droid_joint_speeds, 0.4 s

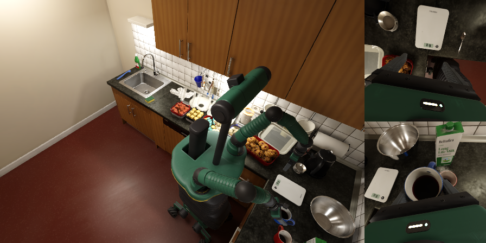R joints 8 46 43 120 -138 29 118, 541 67 1042, 58 33 -74, 49 -87 0, 78. L joints 29 19 -1 112 1 48 -31, 402 396 1115, 0 0 -100, 0 -100 0, 110. Torso joints 776. Base. Camera 350 -667 2298, -48 50 -72, 71 70 1

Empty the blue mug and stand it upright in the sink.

[0.00, 0.00, 0.00, 0.01, 0.00, 0.00, 0.00, 0.38, 0.00, -0.01, 0.00, 0.01, 0.00, 0.00, 0.00, 0.00, 0.000, -0.149, -0.017, 0.081]
